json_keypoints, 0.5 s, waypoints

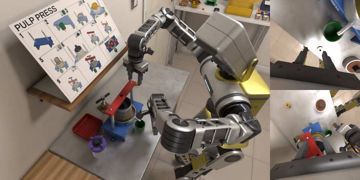R 433 -84 265, 3 0 -100, -75 66 -2, 48. L 336 58 63, 0 0 -100, 5 -100 0, 50. Base. Camera 439 612 894, -1 -71 -71, -100 2 -1
{"right": {"points": [429.4, -83.7, 385.4, 458.9, -105.9, 266.3, 407.7, -61.3, 264.7]}, "left": {"points": [336.4, 57.6, 183.3, 337.6, 23.0, 63.2, 334.5, 92.7, 63.3]}, "base": [0.0, 0.0, 0.000]}

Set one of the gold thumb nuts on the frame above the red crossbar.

{"right": {"points": [393.2, -209.9, 274.4, 410.8, -243.5, 155.2, 387.9, -176.4, 154.0]}, "left": {"points": [329.7, 34.1, 166.6, 331.1, -1.0, 46.7, 328.0, 68.7, 46.6]}, "base": [-0.2, 0.1, 0.000]}
